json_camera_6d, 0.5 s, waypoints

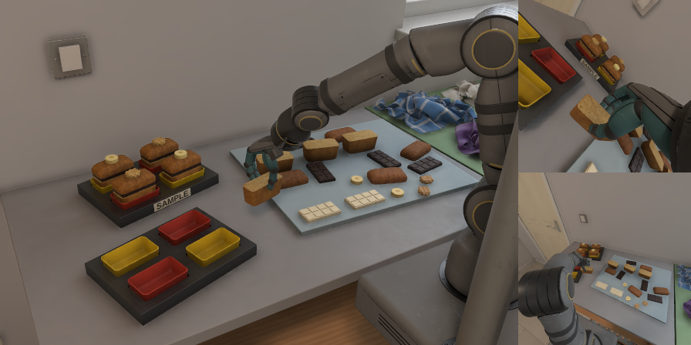R 6 16 1107, 0 86 51, -70 -36 61, 31, tips 13 17 104, 18 61 105, 3 61 105. Base. Camera 693, 1 -86 -51
{"arm": {"position": [0.006, 0.016, 1.107], "rotation": [-0.713, 0.359, -0.603, -0.702, -0.363, 0.613], "gripper": 0.031, "thumb": [0.013, 0.017, 0.104], "index": [0.018, 0.061, 0.105], "middle": [0.003, 0.061, 0.105]}, "base": [0.000, 0.000, 0.000]}

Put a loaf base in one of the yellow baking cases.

{"arm": {"position": [-0.085, 0.081, 1.024], "rotation": [-0.703, 0.357, -0.615, -0.711, -0.361, 0.603], "gripper": 0.017, "thumb": [0.013, 0.023, 0.103], "index": [0.018, 0.057, 0.105], "middle": [0.003, 0.059, 0.105]}, "base": [0.000, 0.000, 0.000]}
